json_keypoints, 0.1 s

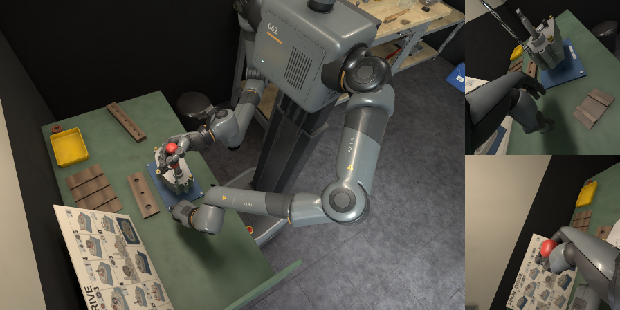R 529 -3 1144, 85 53 1, 50 -79 -35, 0, tips 16 52 119, 23 46 122, 6 48 122, -14 68 121. L 513 71 880, 0 0 -100, -22 97 0, 58, tips 16 -9 124, 27 -84 125, 6 -84 125, -13 -40 67. Base. Camera 698 392 1807, -42 -39 -82, -77 63 10
{"right": {"points": [427.9, -67.2, 1143.0, 524.3, 4.6, 1147.6, 534.4, -11.2, 1140.6], "thumb": [15.8, 52.3, 118.6], "index": [23.4, 45.7, 121.9], "middle": [5.6, 48.3, 122.5], "ring": [-14.4, 67.7, 120.6]}, "left": {"points": [513.4, 71.0, 999.7, 504.7, 108.8, 879.6, 522.1, 33.0, 879.7], "thumb": [16.5, -9.4, 123.5], "index": [26.9, -83.5, 124.9], "middle": [5.6, -83.6, 124.7], "ring": [-13.1, -40.3, 66.9]}, "base": [0.0, 0.0, 0.000]}

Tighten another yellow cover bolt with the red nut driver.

{"right": {"points": [426.5, -67.7, 1141.4, 523.2, 3.9, 1145.0, 533.1, -11.8, 1137.6], "thumb": [18.6, 53.8, 117.9], "index": [22.7, 42.7, 121.0], "middle": [5.6, 46.6, 122.0], "ring": [-14.3, 65.4, 120.5]}, "left": {"points": [513.3, 70.6, 999.8, 504.6, 108.6, 879.8, 522.1, 32.5, 879.9], "thumb": [16.5, -9.1, 123.5], "index": [27.4, -83.7, 124.9], "middle": [5.6, -83.8, 124.7], "ring": [-13.2, -40.3, 67.0]}}
